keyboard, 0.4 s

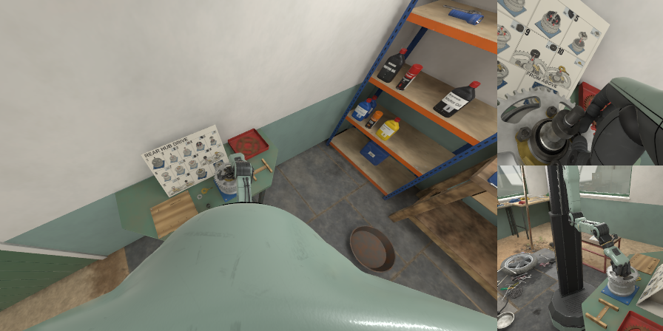R -75 851 503, -2 100 8, -22 -8 97, 0, tips 22 42 128, 25 69 131, 8 54 76, -13 51 68. Base. Head -3 58. Camera 992, 0 85 53, 100 0 0

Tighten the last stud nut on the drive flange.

> a1 r3 q10 z2 thumb -1 -8 3 index -1 8 4 ring 0 0 1
